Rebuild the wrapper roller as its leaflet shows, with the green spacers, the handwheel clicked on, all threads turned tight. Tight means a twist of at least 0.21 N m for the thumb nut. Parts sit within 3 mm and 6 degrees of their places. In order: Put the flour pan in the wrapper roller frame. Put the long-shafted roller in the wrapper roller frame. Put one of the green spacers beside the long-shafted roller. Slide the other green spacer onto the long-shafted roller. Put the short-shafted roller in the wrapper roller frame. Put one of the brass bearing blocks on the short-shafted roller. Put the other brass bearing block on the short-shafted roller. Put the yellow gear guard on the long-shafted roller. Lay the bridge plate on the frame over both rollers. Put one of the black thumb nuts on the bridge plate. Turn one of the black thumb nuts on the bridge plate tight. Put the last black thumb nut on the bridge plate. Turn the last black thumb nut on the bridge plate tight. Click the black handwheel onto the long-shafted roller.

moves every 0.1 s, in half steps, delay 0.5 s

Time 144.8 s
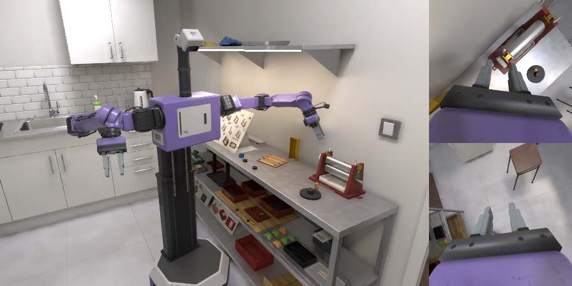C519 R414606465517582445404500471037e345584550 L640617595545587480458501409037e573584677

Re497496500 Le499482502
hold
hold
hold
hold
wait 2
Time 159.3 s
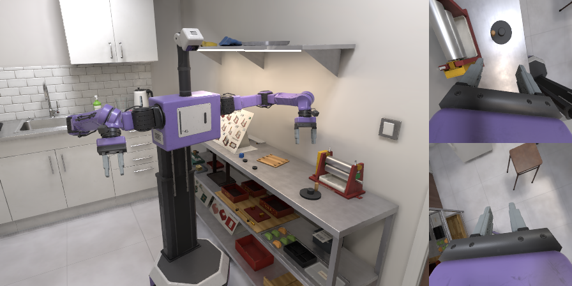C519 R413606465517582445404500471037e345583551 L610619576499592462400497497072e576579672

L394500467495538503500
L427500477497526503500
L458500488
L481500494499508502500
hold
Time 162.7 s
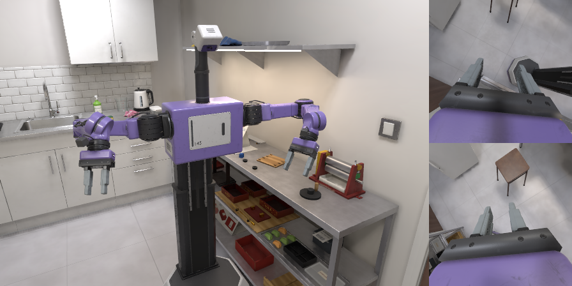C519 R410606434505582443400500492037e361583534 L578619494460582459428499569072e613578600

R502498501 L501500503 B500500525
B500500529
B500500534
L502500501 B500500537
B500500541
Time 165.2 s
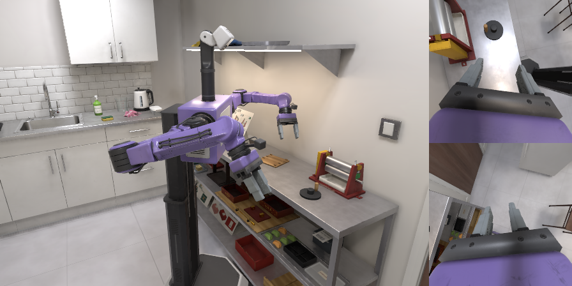C519 R541606430548582469445500416037e430583453 L597618599508582443401500485072e539578690

B500500588
B500500588
B500500588
B500500589
B500500589
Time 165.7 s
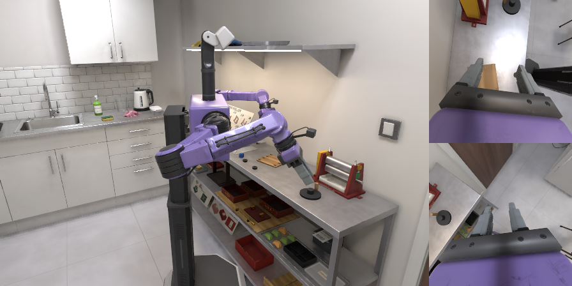C519 R582606457556582486475500403037e469583443 L581618634526582449411500455072e497578703

B500500588
B500500587
B500500586
B500500584
B500500583
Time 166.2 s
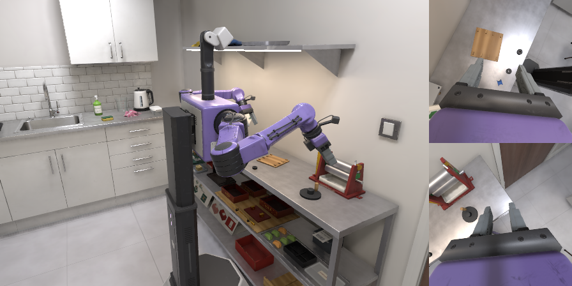C519 R613606496557582505508500400037e511583446 L553618663541582460431500428072e452578701

B500500582
B500500581
B500500578
R499498498 B500500576
B500500574
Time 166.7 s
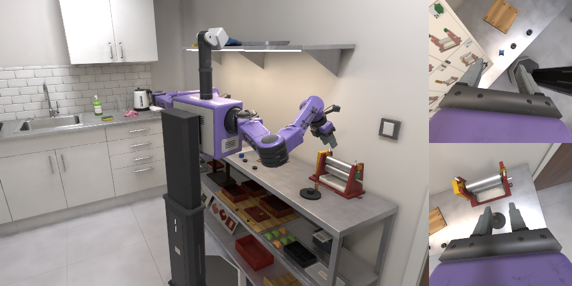C519 R628606541553582523539500408037e548583462 L519618682552582475457500410072e411578684

B500500572
B500500569
B500500566
B500500563
B500500561
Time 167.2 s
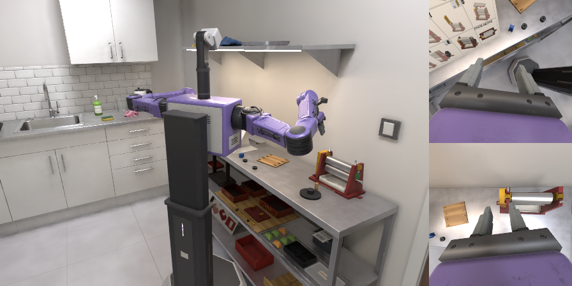C519 R630606586544582537564500423037e576583486 L484618688557582492486500401072e379578658

B500500558
B500500554
R500500498 L502500500 B500500550
B500500547
B500500544
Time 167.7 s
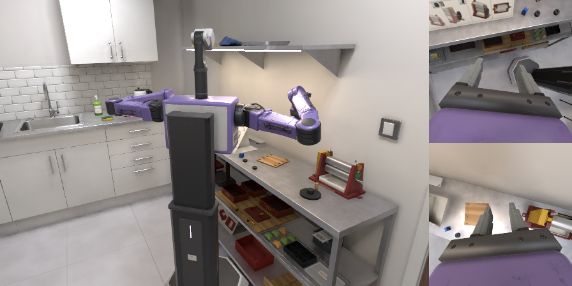C519 R620606622533582547581500442037e594583513 L453618684557582506511500401072e359578629

B500500540
B500500536
B500500532
R502500500 B500500529
B500500525
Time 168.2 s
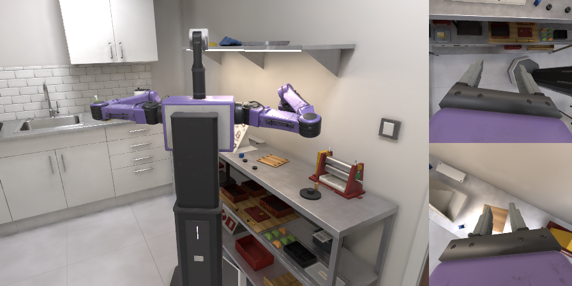C519 R607606648523582552591500459037e602583537 L431618677555582517530500405072e350578604

L500500502 B500500520
R500500498 B500500516
R502500498 L502500502 B500500512
B500500508
B500500504
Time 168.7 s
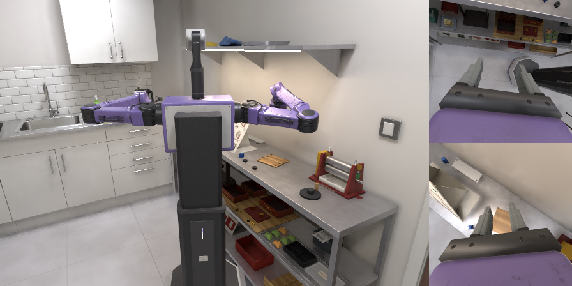C519 R596606663517582555596500471037e605583553 L418618670552582524542500409072e346578586

hold
hold
R500518514502490498504
R499538530505480497511
R499566553509464495500
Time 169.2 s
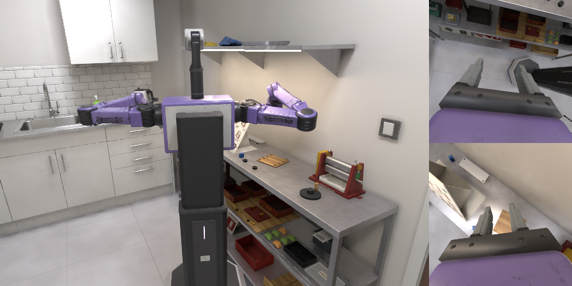C519 R591606669514582556597500475037e606583560 L413618667551582527546500411072e345578579

R499588569513452496509
R498608583515442494500
R497618591517436493508
R494622594517434493500
R492618594517438493505
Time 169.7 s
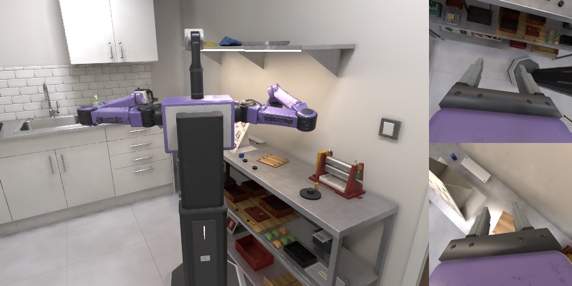C519 R591609671511581558598500482048e606584561 L413618667551582527546500411072e345578579

R488608593515446494500
R484594595513456494500
R476578595511466496500
R470564596509476495500
R466550594507484497500
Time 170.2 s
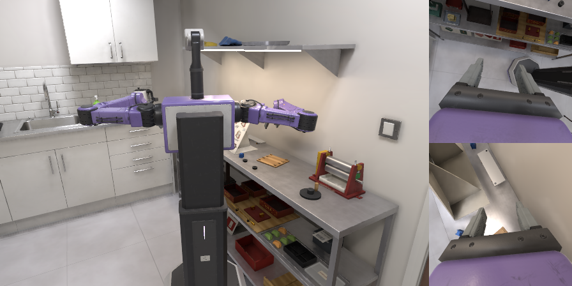C519 R591630688489575565598496522070e608587568 L413618667551582527546500411072e345578579

R462540593
R459534590
R457530590
R457528590
R457528590
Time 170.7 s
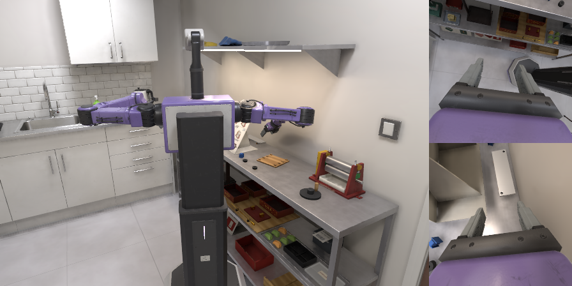C519 R586647707473571565588491546070e612586589 L413618667551582527546500411072e345578579

R457528590e456494606 Le498500500
R457526588
R461524579
R467520565
R477514543
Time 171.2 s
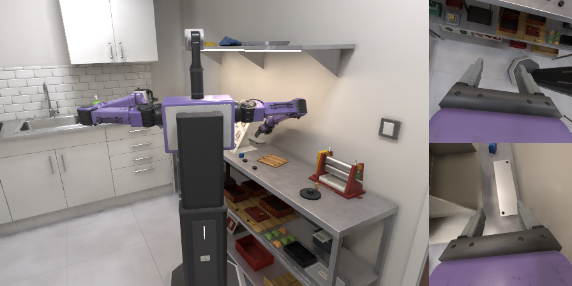C519 R579654725472570565587490549070e610581612 L413618667551582527546500411072e345578579

hold
R494502509
hold
hold
hold
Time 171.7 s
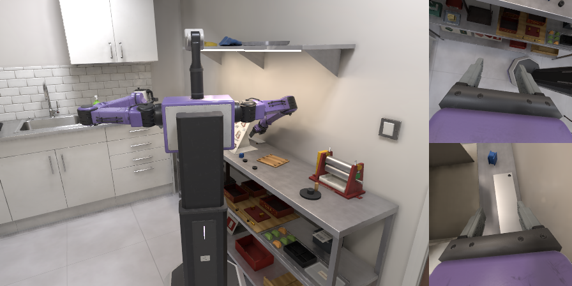C519 R571659741472571565587490548070e601581631 L413618667551582527546500411072e345578579

R507510507
R514518514
R517526521
R516530523
R511528520
R506526515
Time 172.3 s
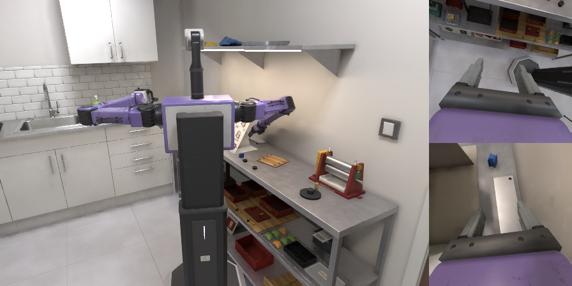C519 R570660743472570565587490548070e599581634 L413618667551582527546500411072e345578579

R500522510
R497522508
R497522508
R497520508
R497516506
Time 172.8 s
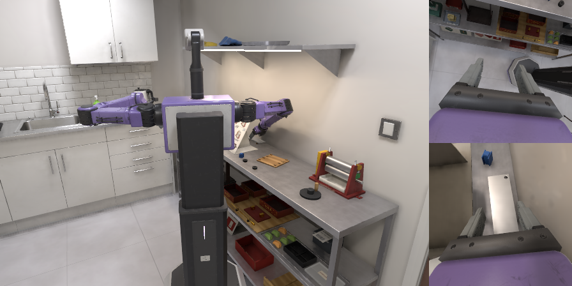C519 R573664746472570565587490548070e597586637 L413618667551582527546500411072e345578579

R499508504500500500500
R496504499497500504500
R494504497494500509500
R493504495491500515500
R492504497491500515500
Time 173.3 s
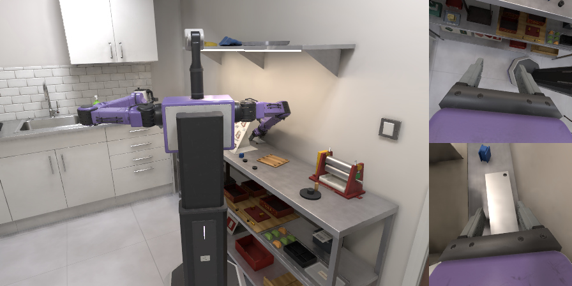C519 R572668748472570565587490548070e594590639 L413618667551582527546500411072e345578579

R494502497494500511500
hold
hold
R498500500500500502460
R498500500500500502460
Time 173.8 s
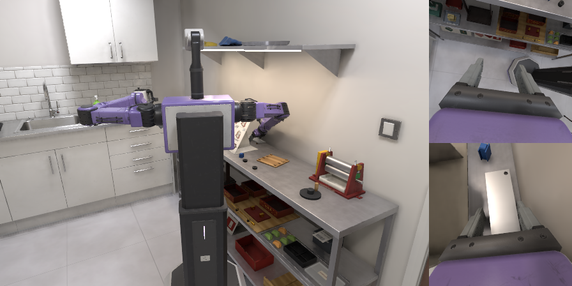C519 R572670748469571564587494548070e594591639 L413618667551582527546500411072e345578579

R498500500500500500460
R500500500500500500490
R500498498500500500490
R499486494500500500490
R500470488
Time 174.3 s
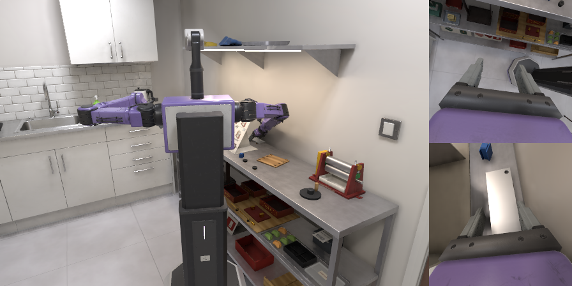C519 R571670748466571562587500548059e593593639 L413618667551582527546500411072e345578579

R501456484
R499454482
R498464486
hold
hold
hold
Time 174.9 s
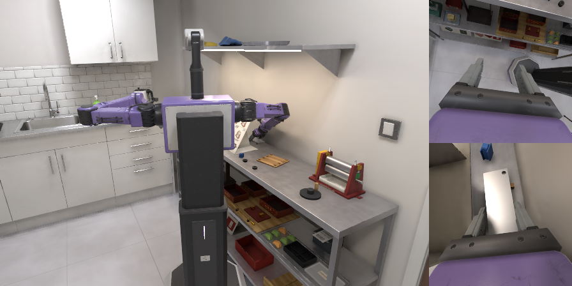C519 R571669747466571562587500548058e594591639 L413618667551582526546500411072e345578579

hold
hold
hold
hold
hold
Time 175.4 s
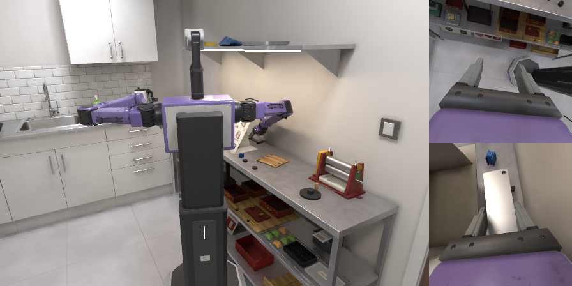C519 R571663745466571562587500549058e597587636 L413618667551582527546500411072e345578579

R500496500
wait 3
R508492479
R517486456
R528480430
R535474411
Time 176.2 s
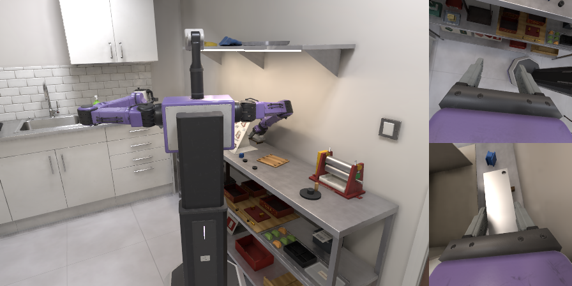C519 R571663745466571562587500549058e597587636 L413618667551582527546500411072e345578579

R544472396
R549470387
R553470379
R558470374
R560468370
R558466370500498502500
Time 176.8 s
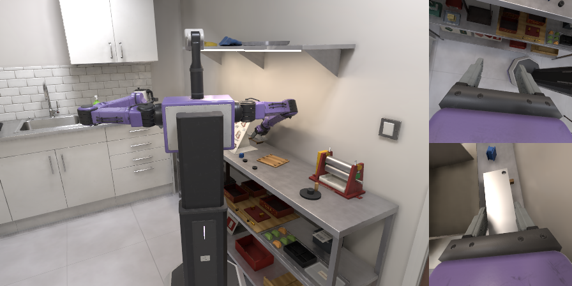C519 R575661736466571562588499548058e603584627 L413618667551582526546500411072e345578579

R552456369500494502500
R542444369500490500500e492500355
R525426372500484500500e482496363
R509408376500478500500e474490374
R489392385500472500500e470488390
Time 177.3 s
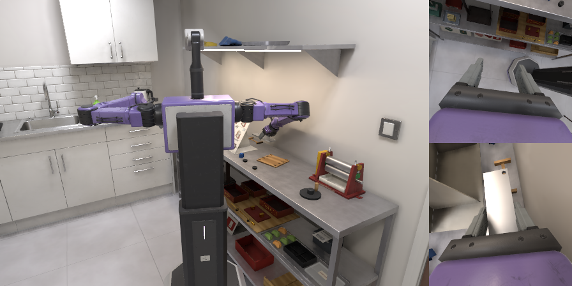C519 R585655713466571562588500548058e612582602 L413618667551582526546500411072e345578579

R474382390500466500500e467486403
R466380401500466500500e469484420
R466386411500466502500
R472406426500472502500
R477428443500478502500
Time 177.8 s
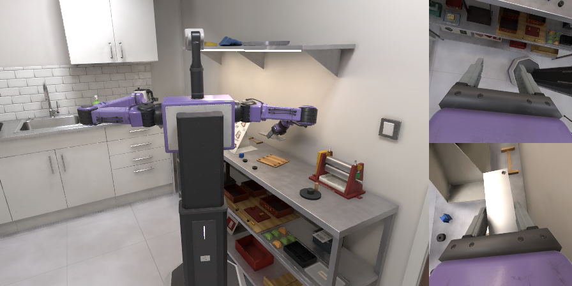C519 R593643687462571560584500554058e610582574 L413618667551582526546500411072e345578579

R486454465
R491476482500492500500
hold
R498496498
hold
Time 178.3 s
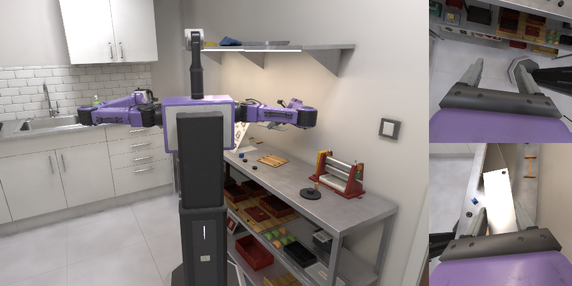C519 R588621668451571551571499570058e604580557 L413618667551582526546500411072e345578579

hold
B500500498
B500500492
B500500482
B500500471
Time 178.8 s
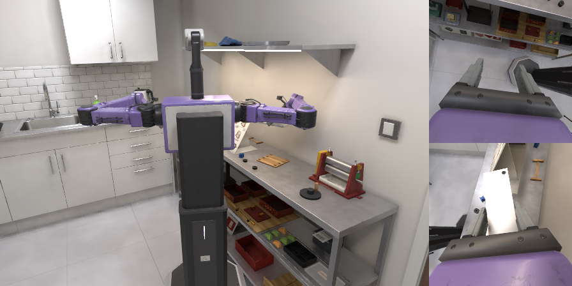C519 R586616664447571547567500575058e603579555 L413618667551582526546500411072e345578579

R502498498 L502500500 B500500462
B500500454
R502498496 L502500500 B500500446
B500500439
B500500433
B500500428
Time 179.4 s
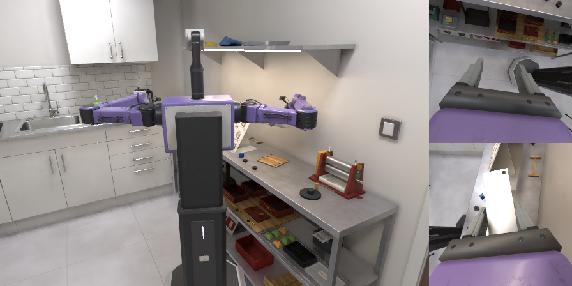C519 R590616659450571550570500571058e602579549 L418618670552582524542500409072e346578585

B500500424
B500500421
R500498498 L500500500 B500500419
B500500419
B500500419
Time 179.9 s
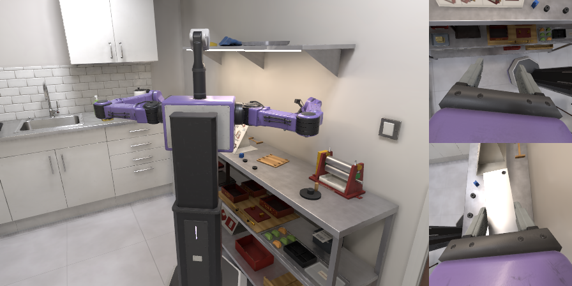C519 R607616634461571559584500555058e595579524 L441618681556582513522500402072e352578613

B500500420
B500500423
B500500428
B500500433
B500500438
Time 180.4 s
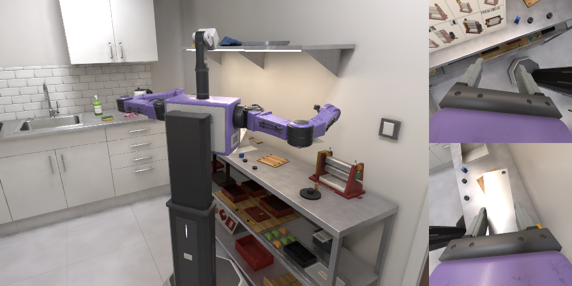C519 R621616594480571568596500528058e577579492 L476618688557582496492500400072e372578649

B500500445
B500500454
R500498503 B500500462
B500500471
L497500500 B500500480
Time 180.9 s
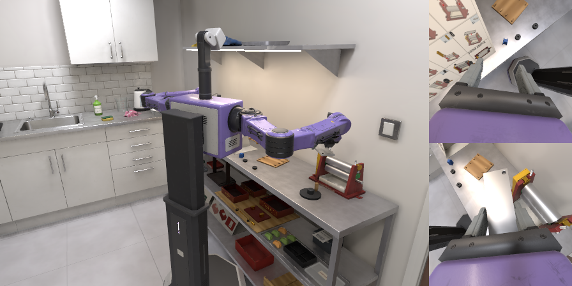C519 R623616553500571571600500500058e553579468 L510618684554582480465500406072e399578676

L496500502 B500500490
R500498503
hold
hold
hold
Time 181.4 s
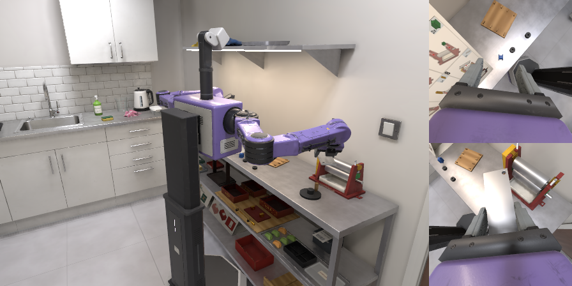C519 R619616530512571570599500484058e535579458 L529618678550582471450500413072e418578688

hold
R514502515500492500500
R529506533500484500500
R554510557500472500500
R574516577500464500500
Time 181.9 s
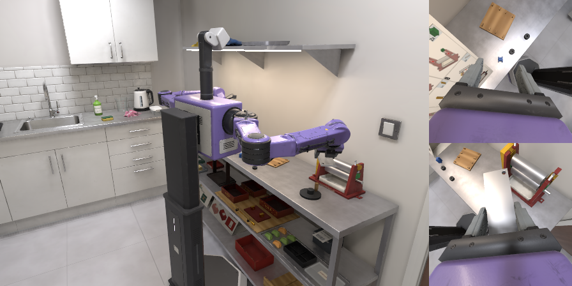C519 R618616528513571569598500482058e534579457 L531618677549582470448500414072e420578689

R589518593500456500500
R598520604501452498500
R601520609501448498500
R603520610501448498500
R597520605500450497500
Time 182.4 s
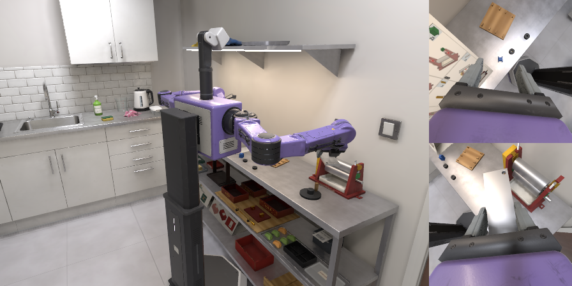C519 R623617534506571570600500492058e542580457 L530618677549582470448500414072e420578689

R591518597500456497500
R574514580500464497500
R554508560501472498500e572506610 Le499500502
R532504536
hold
